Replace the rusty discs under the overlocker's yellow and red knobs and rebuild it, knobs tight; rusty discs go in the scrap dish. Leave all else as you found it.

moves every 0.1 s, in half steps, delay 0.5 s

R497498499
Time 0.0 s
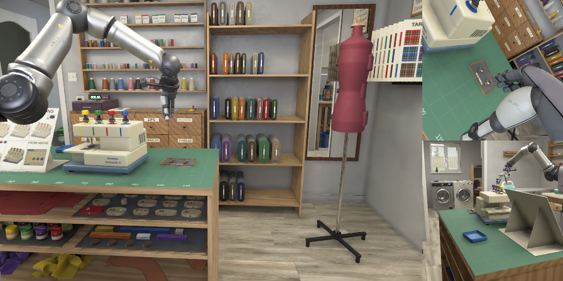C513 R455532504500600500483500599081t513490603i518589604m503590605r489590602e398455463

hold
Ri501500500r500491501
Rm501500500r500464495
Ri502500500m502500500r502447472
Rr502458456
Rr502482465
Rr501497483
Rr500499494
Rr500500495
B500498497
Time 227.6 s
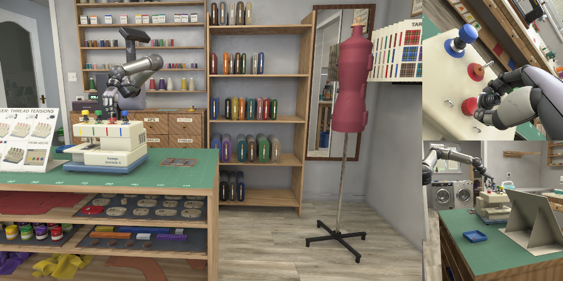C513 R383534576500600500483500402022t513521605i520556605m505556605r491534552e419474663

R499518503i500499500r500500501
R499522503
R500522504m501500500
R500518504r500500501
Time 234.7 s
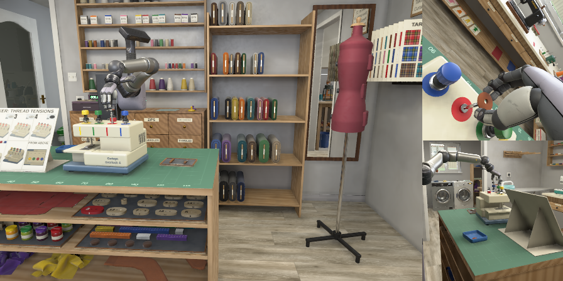C513 R387528558500600500482500402022t513522604i520557605m505557605r492534551e415479652

R370490606500544500500e502484517
R373496616500544500500e500486513
R374502617500544500500e497488508
R378512617501544502500e495494498
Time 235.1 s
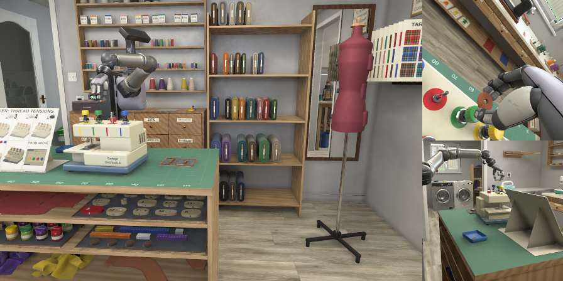C513 R374519561500600500470500405022t513522604i520557605m505557605r492534551e412476651

R384528615501544502500e491500491
R395548611503544501500e489506483
R405568608503544501500e484510477
R416590602501544502500e481512472
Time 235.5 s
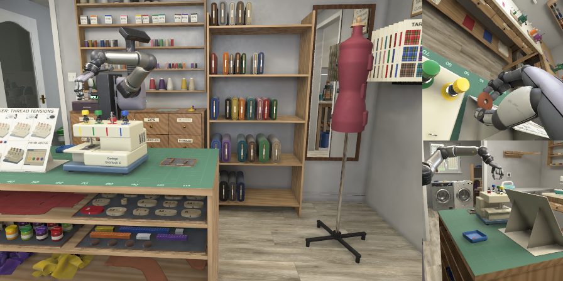C513 R352517577500600500447500415022t513522604i520557605m505557605r492534551e412474654

R424608601501544502500e473512465
R429620598501544502500e463512459
R434626598500544500500e449514450
R434628598500544500500
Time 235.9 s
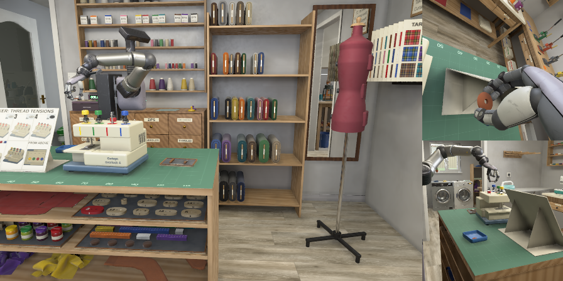C513 R332521596500600499427500431022t513522604i520557605m505557605r492534551e410473653

R435628597500544500500
R436626594503542501500
R441620587501540502500
R459602564501528502500
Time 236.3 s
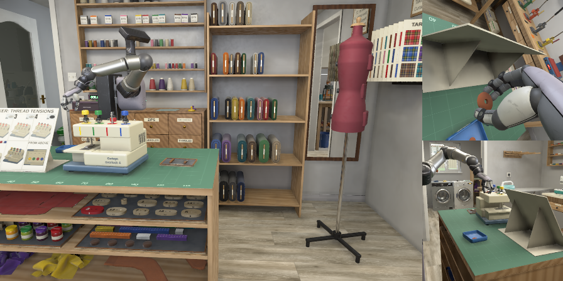C513 R318537613500600500412500452022t513522604i520557605m505557605r492534551e406474648

R477576539
R491544518500506500500
R499520507
R501506502498502501500
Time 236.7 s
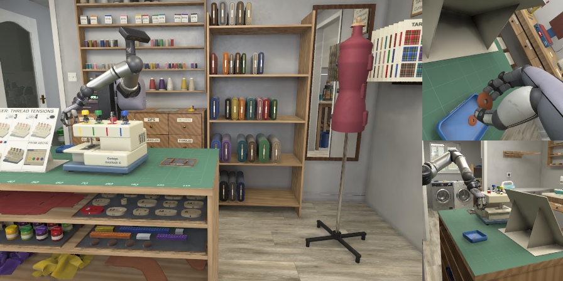C513 R307559629501600500403501475022t513522604i520557605m505557605r492534551e394480637

hold
hold
R501498502500500500500
R503508501
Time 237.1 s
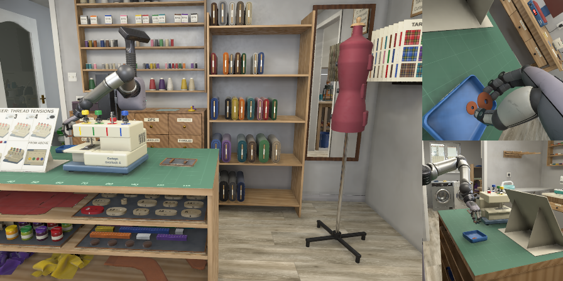C513 R302574637500600501401500487022t513522604i520557605m505557605r492534551e386490630

R504524500
R505546502
R505564502
R504570503
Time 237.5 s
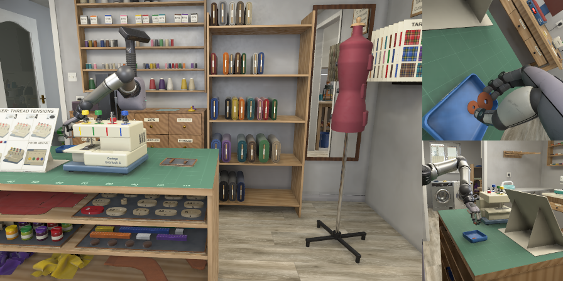C513 R302575637500600500401500488022t513522604i520557605m505557605r492534551e386491630

R501566502
R501552502
R501534502
R501520502t500502500i500499500m500499500
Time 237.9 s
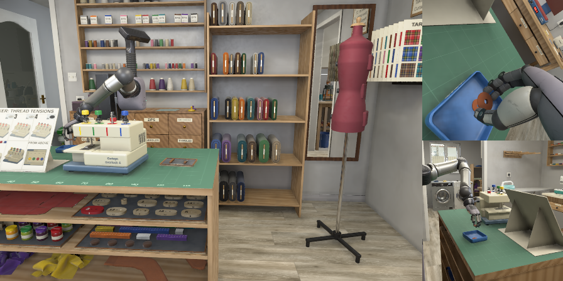C513 R302580637500600500401500488022t513522604i520557605m505557605r492534551e385493629

R503508501t501500500i500499500m500499500
Rt500499500i500502500m500502500
Rt500497500i500503500m500503500
Rt500496500i500504500m500505500
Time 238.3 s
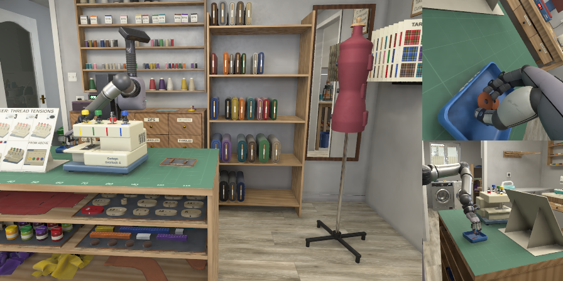C513 R302591637500600500401500488022t513522604i520557605m505557605r492534551e382501627

Rt500494500i500506500m500506500r500500501
Rr500500502
Rr500500503
Rr500500503
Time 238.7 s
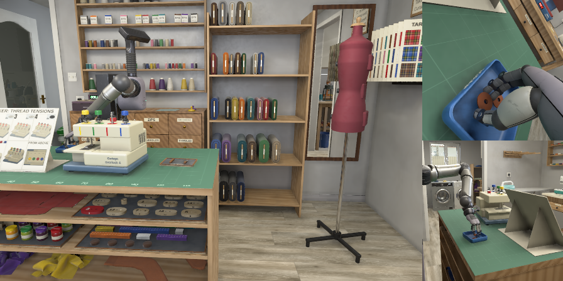C513 R302592637500600500401500488025t513521605i520558605m505558605r492534551e381502626

hold
hold
hold
hold
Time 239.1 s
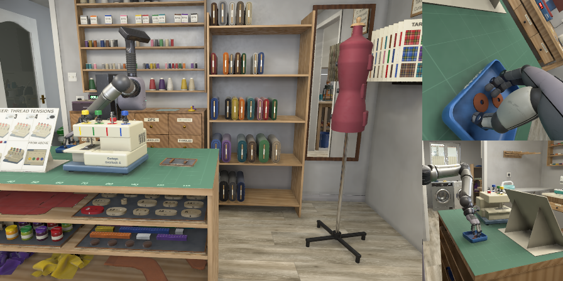C513 R302592637500600500401500488036t513515605i520564605m506564605r492534553e381502626

R501488502
R501474502
R508450498500496500500e521464509
R519430493500492500500e536448517
R545414479500480500500e560432532
R574404464500466500500e585422550
R600400450500454500500e600410572
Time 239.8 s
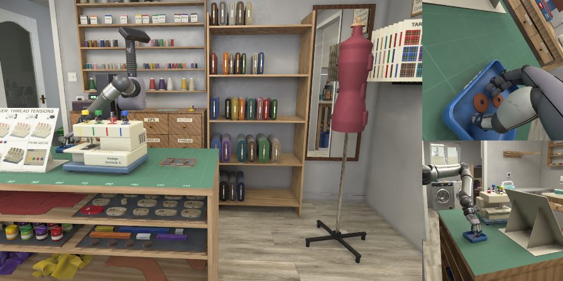C513 R302592637500600500401500488038t513514605i520565605m506564605r492534555e381502626

R616398442500448500500
R622396439500444500500
R623396438500444500500
R623396438499444498500e535382637
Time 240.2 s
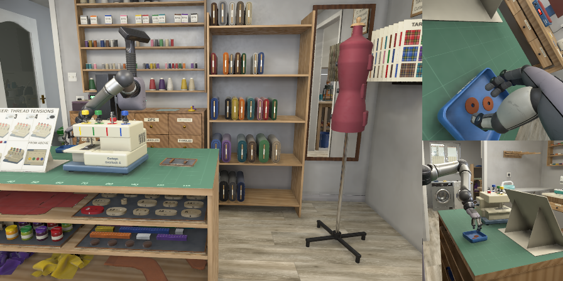C513 R305582635500600500401500483038t513514605i520565605m506564605r492534555e387495629

R622396436499444498500e510386641
R621394434499442498500e509418630
R621396434498442501500
R627406436501442502500
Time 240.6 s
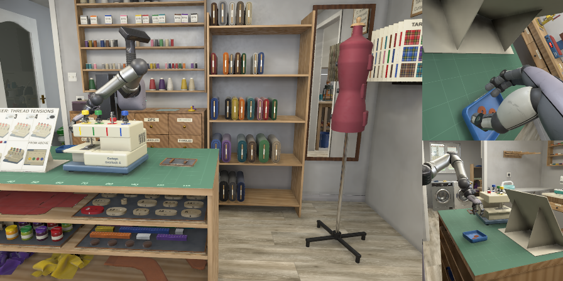C513 R323565625500600500410500456038t513514605i520565605m506564605r492534555e404479643

R633420440501444502500
R640438440502444499500e531510551
R646454442502444499500e520508535
R652472441500442500500e513506520
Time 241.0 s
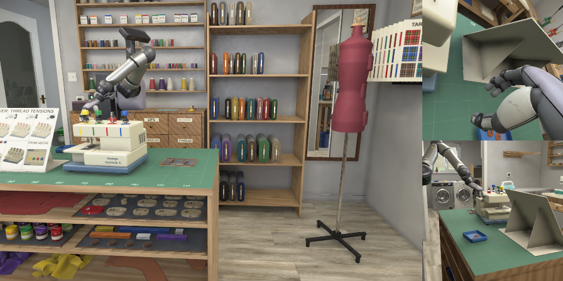C513 R344548614501600500429500430038t513514605i520565605m506564605r492534555e409461666

R657484443500442500500e508506507
R662494443499442498500e503506494
R662500443499442498500e503508480
R659510446499442498500e501510468
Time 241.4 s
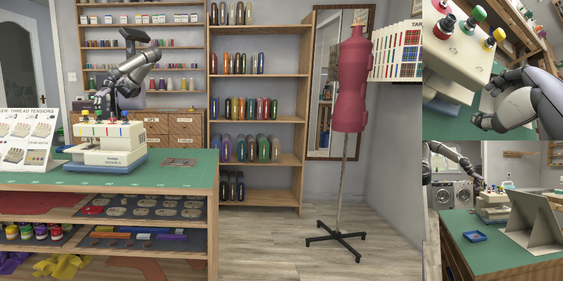C513 R365534603500600500456500410038t513514605i520565605m505564605r492534555e416461679

R657522450499444498500e500514457
R650540458501444497500e497520447
R643558464499442498500e497526438
R636580472499442498500e495534430
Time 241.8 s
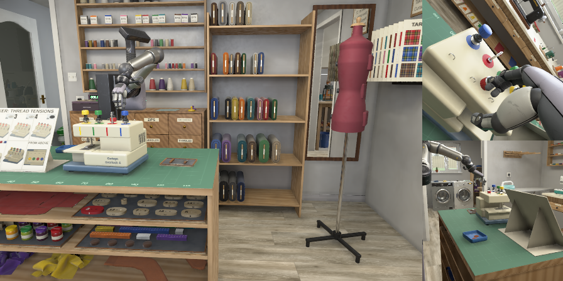C513 R391530593499600500488500401038t513514605i520565605m505564605r492534555e418463682

R630598477499442498500e496544423
R626610482499444498500e498558418
R625616485500444496500e502576418
R623620485500444496500
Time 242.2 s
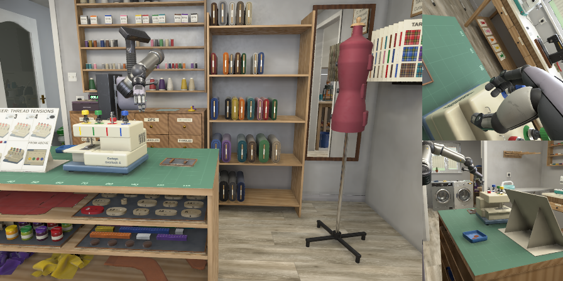C513 R418533583499600501521501402038t513514605i520565605m505564605r492534555e419465676

R619620486498444496500
R599614487499454498500
R573604489499464498500
R540584495
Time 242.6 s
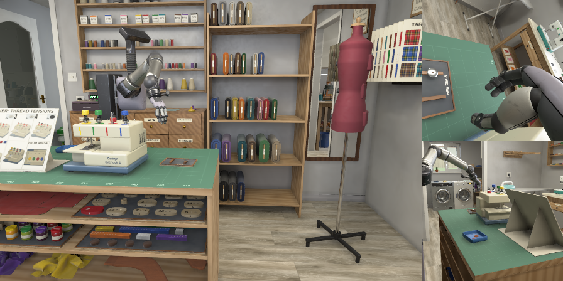C513 R440548579498600501552501415038t513514605i520565605m505564605r492534555e419473664

R516562496498490496500
R501534497
R497516499
hold
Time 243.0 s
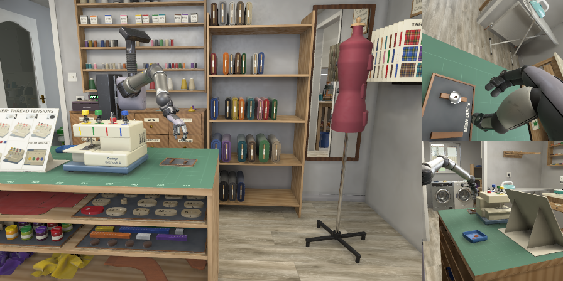C513 R461568576499600500576501435038t513514605i520565605m505564605r492534555e420490652

hold
hold
hold
R497504504
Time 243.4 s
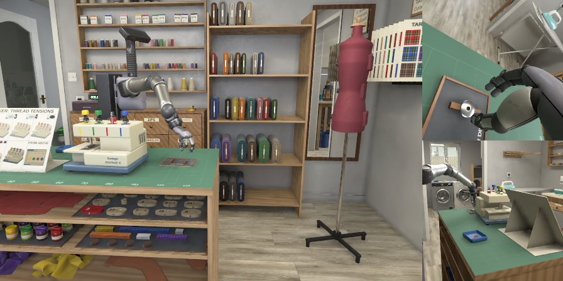C513 R466580575499600500582501443038t513514605i520565605m505564605r492534555e419502647

R497514504
R497530504
R496542502
R496544502
R496538502
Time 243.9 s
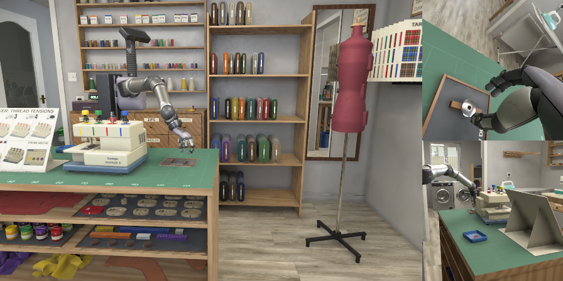C513 R466581575500600500582500443038t513514605i520565605m505564605r492534555e419503647

R497526504
R499516503500500500500
hold
hold
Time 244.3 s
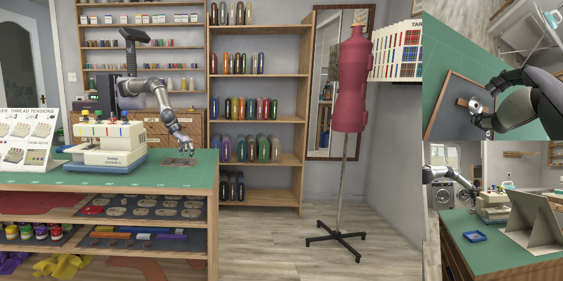C513 R466587575500600500582500443038t513514605i520565605m505564605r492534555e419505646

hold
Rt500505500i500496500m500496500
Ri500495500
Rt500505500i500495500m500495500
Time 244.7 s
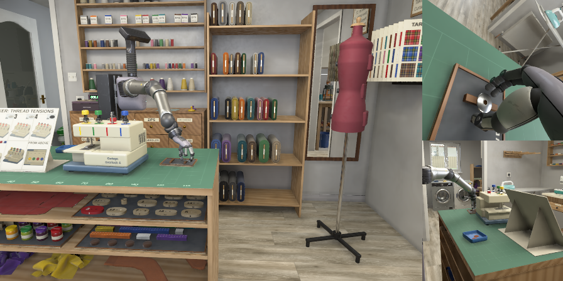C513 R466591575500600500582500443038t513514605i520565605m505564605r492534555e418510645

Rt500504500i500495500m500495500
Ri499499500m500499500
Rt500504499i499498500m500499500r500500498
Rt500502500m500499500r500499500e504504503
R499494503t500503499i500497499m500498499r500500499
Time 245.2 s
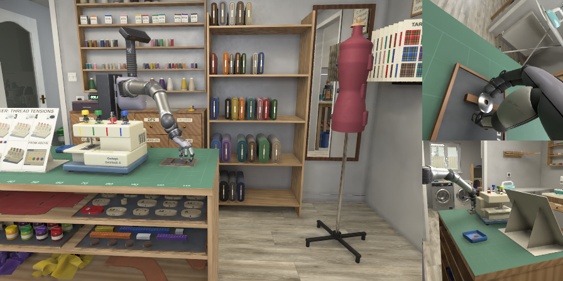C513 R466592575500600500582500443031t513518605i520561605m505562605r492534555e418510645

R499490503r500500498
R499482503t500504499m500498500
R499478503i500498500
Rr500501498
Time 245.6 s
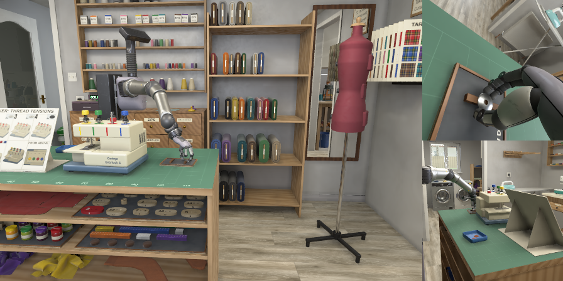C513 R466592575500600500582500443024t513521604i520558605m505559605r492534555e418510645

R497490504
hold
hold
hold
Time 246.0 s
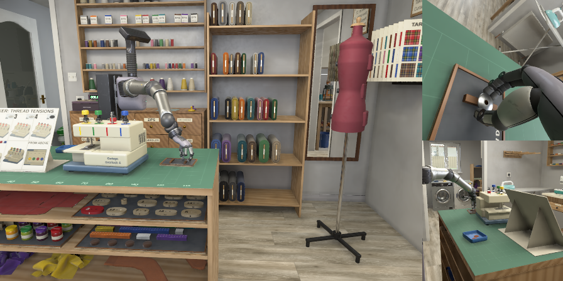C513 R466591575500600500582500442023t513522604i520557605m505558605r491534553e419510645

R496476502500502500500
R491450500500504500500
R470408495500516500500e506422520
R450376490500530500500e506398533
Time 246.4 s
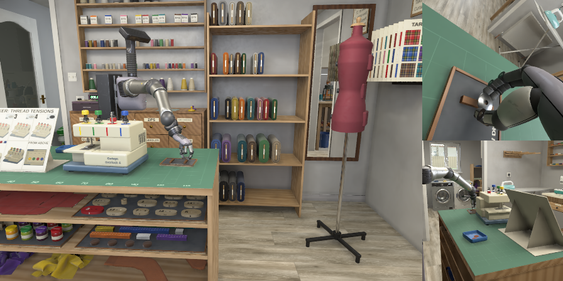C513 R466589575500600500582500442023t513522604i520557605m505557605r491535551e419508646

R431352489500542500500e503384544
R421342487500546500500e500392552
R417338484500548500500e500410556
R417338483500548500500e503428557
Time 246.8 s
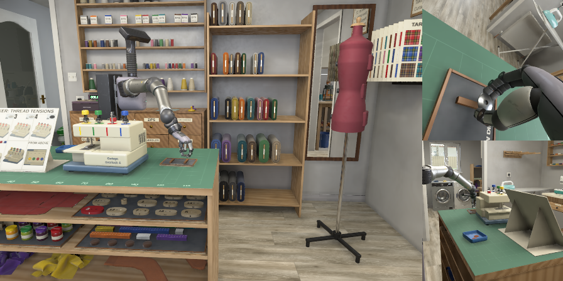C513 R465584575500600500581500441023t513522604i520557605m505557605r491535551e419505646

R414342482500550500500e502444551
R410350484501550502500e499456541
R399368480501550502500e494466528
R387390478501550502500e490476512
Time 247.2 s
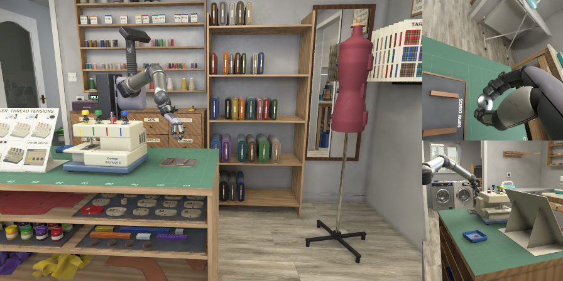C513 R454561573500600500566500425023t513522604i520557605m505557605r491535551e420487653

R369420474500550500500e486482498
R354446470500548500500e481488485
R341470468498548501500
R333486465499548503500
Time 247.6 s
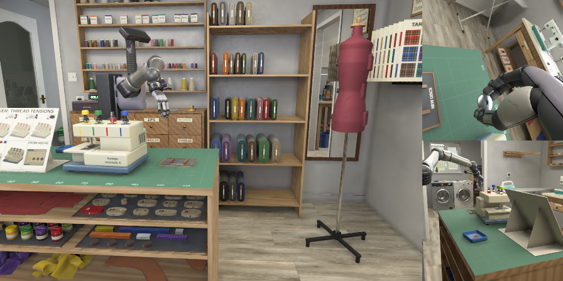C513 R440535570501600501542500409023t513522604i520557605m505557605r491535551e420476661

R336498466499548503500
R347508469501544502500
R395526480500532500500e480518461
R443540491500518500500
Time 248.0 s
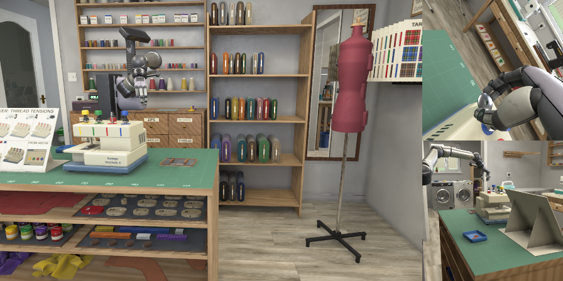C513 R418522565501600501515500401023t513522604i520557605m505557605r491535551e417472662

R484542499
R498532501
R502518504
R499508503
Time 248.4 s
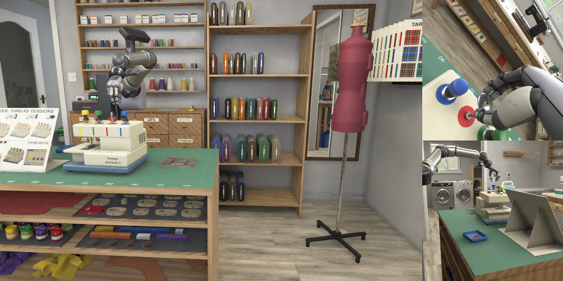C513 R391522559500600501488501401023t513522604i520557605m505557605r491535551e412472655

hold
hold
hold
R502500504
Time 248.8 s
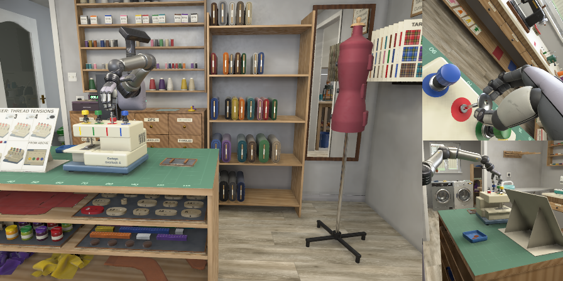C513 R387529558500600501483501402023t513522604i520557605m505557605r491535551e411474652

R504502503
R504504503
R502504504
R499504503
R499502503
R499502503
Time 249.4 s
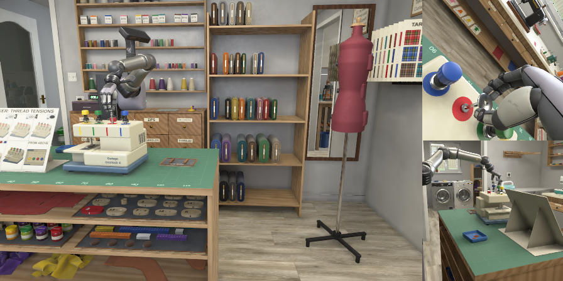C513 R387530558500600501483501401023t513522604i520557605m505557605r491535551e411474652

R499502503
R499502503
R499502503
hold
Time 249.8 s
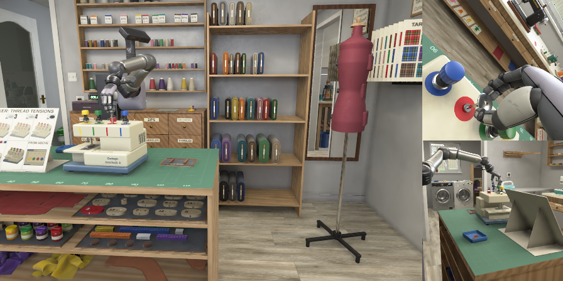C513 R387531559500600501483501401023t513522604i520557605m505557605r491535551e411475652

hold
R501500502t501503500m500497499
hold
hold
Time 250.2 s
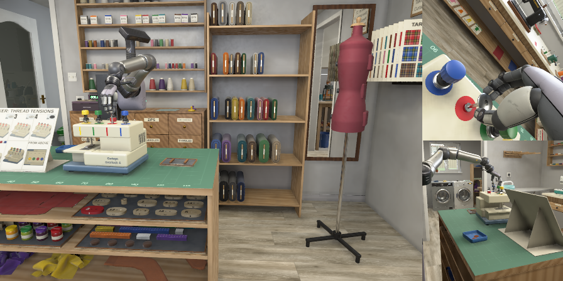C513 R387531559500600501483501401023t513522604i520557605m505557605r491535551e411475652

hold
R499498503
R499494503
R499492503
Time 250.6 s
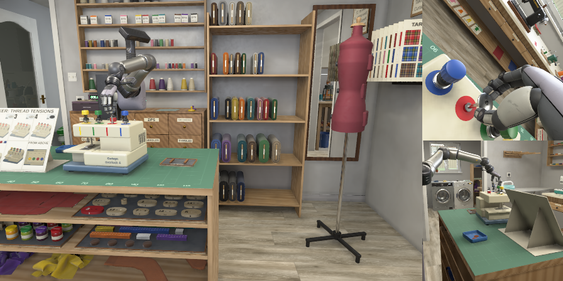C513 R387532559500600500483501401023t513522604i520557605m505557605r491535551e411475652

R501490502
hold
Rm500499499
R499496503m500499500
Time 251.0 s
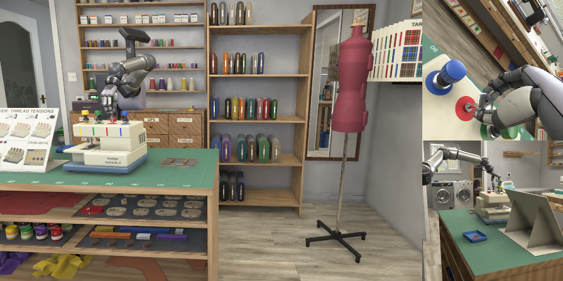C513 R387532559500600501483501401023t514522605i520557605m505557605r491535551e411475652

Rt500503499r500500501
Rt500504499
hold
hold
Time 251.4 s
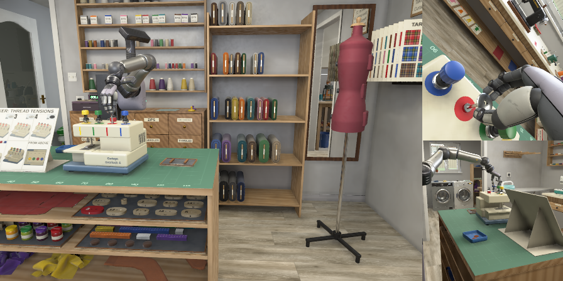C513 R387531559500600501483501401023t514521605i520557605m505557605r491535551e411474652

R498500501m500498499r500500499
R497500499
R497502499
R498502501
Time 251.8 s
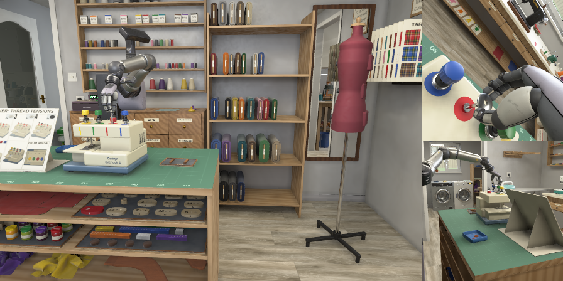C513 R387531559500600501483501401023t514522604i520557605m506557605r491535551e411474652

R499502503
R499502503
R498502501
R498504501
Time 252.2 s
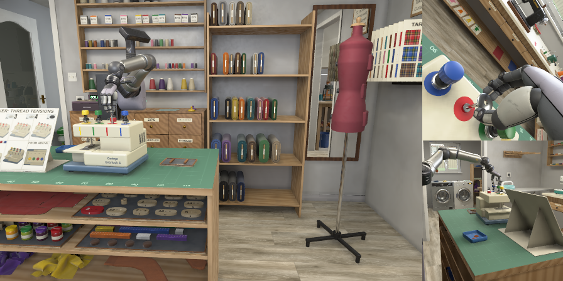C513 R387531558500600501483501401023t514522604i520557605m506557605r491535551e411474652

R499504503
hold
hold
hold
